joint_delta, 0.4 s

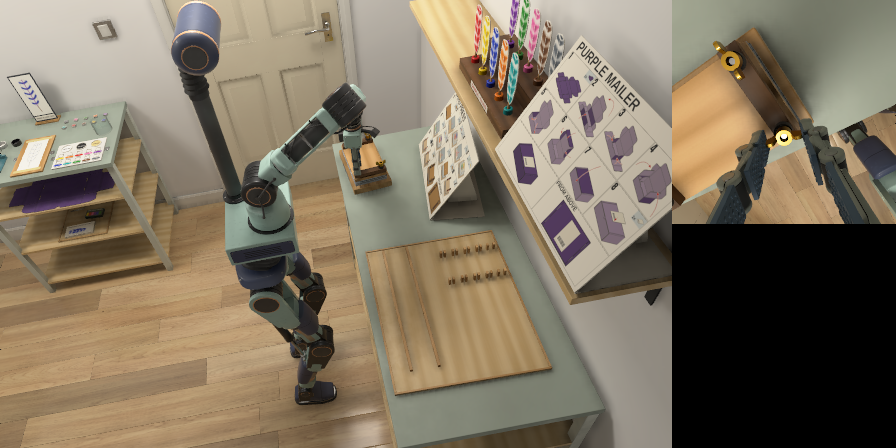R joints 9 48 64 118 -57 53 -80, 353 275 115, 0 0 -100, -22 -98 0, 36. Torso joints 425. Base. Camera 211 -1180 1399, 1 68 -73, 98 -15 -12

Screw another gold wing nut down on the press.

R438429407501592435954490 B500500500
